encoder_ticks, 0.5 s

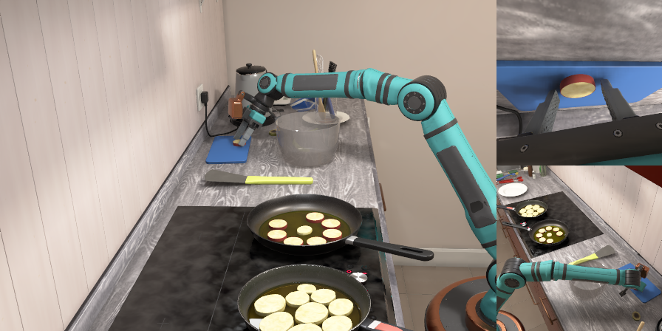R joints 57 28 69 31 63 -62, 660 -744 23, 58 -5 -81, 9 100 0, 60. Camera 1311 1169 717, -31 -88 -37, -93 35 -5
2700,2363,2835,2403,2764,1345,60

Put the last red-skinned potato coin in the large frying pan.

2700,2363,2834,2401,2766,1346,53
